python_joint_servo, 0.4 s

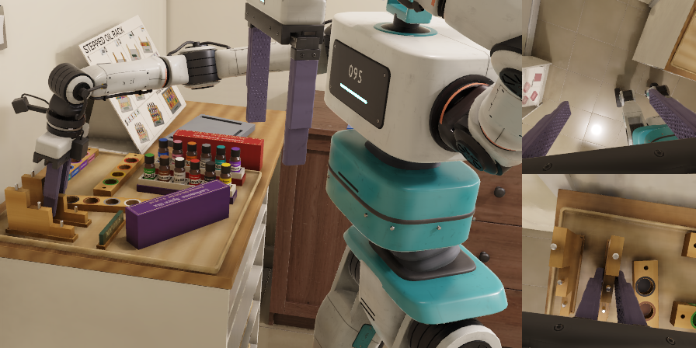R joints 73 31 -70 66 -118 87 59, 629 -272 37, 18 -10 -98, -46 -89 0, 19. L joints 140 48 -102 100 -52 109 -125, 370 239 368, 0 0 -100, 0 -100 0, 128. Torso joints 375. Base. Camera 617 908 631, -30 -86 -41, -95 31 6
right.servo_j([1.278, 0.547, -1.227, 1.144, -2.054, 1.524, 1.026])
right.gripper.move(0.019)
left.servo_j([2.446, 0.838, -1.785, 1.745, -0.912, 1.902, -2.183])
left.gripper.move(0.128)
torso.move(0.375)
base.move(0.000, 0.000, 0.000)

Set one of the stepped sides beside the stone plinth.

right.servo_j([1.288, 0.549, -1.224, 1.150, -2.050, 1.536, 1.027])
right.gripper.move(0.000)
left.servo_j([2.446, 0.839, -1.784, 1.746, -0.912, 1.902, -2.183])
